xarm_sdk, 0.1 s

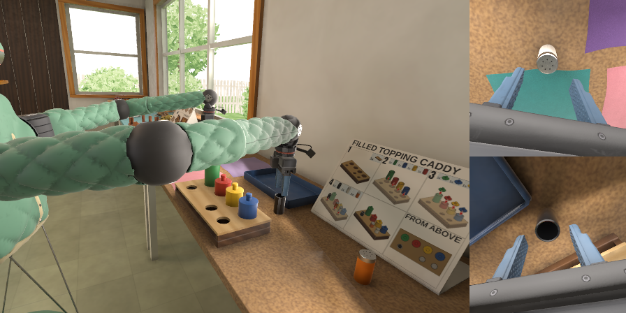R 963 31 873, 0 0 -100, 0 -100 0, 59. L 738 699 909, 0 0 -100, 0 -100 0, 65. Base. Camera 676 -787 1235, 14 95 -29, 99 -13 5
right.set_servo_cartesian([962.6, 31.2, 873.4, 179.8, 0.1, 0.0])
right.set_gripper_position(460)
left.set_servo_cartesian([738.0, 698.6, 908.8, 179.9, 0.0, -0.1])
left.set_gripper_position(498)
base.move(0.0, 0.0, 0.0)

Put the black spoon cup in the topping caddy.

right.set_servo_cartesian([962.1, 30.6, 858.7, 179.9, 0.0, 0.0])
left.set_servo_cartesian([737.8, 698.4, 909.0, 179.9, 0.0, -0.1])
